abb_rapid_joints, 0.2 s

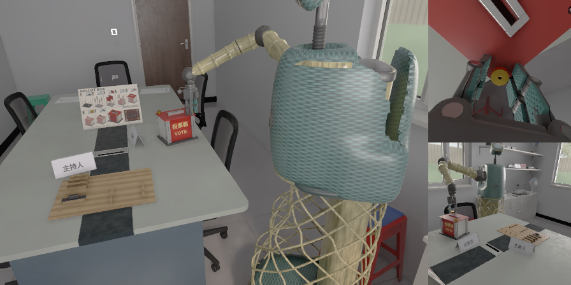R joints 129 60 28 92 -72 -63 -147, 732 -570 189, 1 -1 -100, -27 -96 1, 39. Torso joints 680. Base. Camera 115 1123 780, 25 -88 -41, -97 -26 -3
MoveAbsJ [128.5,60.0,28.1,92.0,-71.6,-63.4,-146.7], vmax, fine, tool0;
g_MoveTo 39.4;
Set_torso [680.3];
Set_base [0.0,0.0,0.0];

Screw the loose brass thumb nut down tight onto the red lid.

MoveAbsJ [128.7,60.1,28.1,92.2,-71.6,-63.5,-147.0], vmax, fine, tool0;
g_MoveTo 0.4;
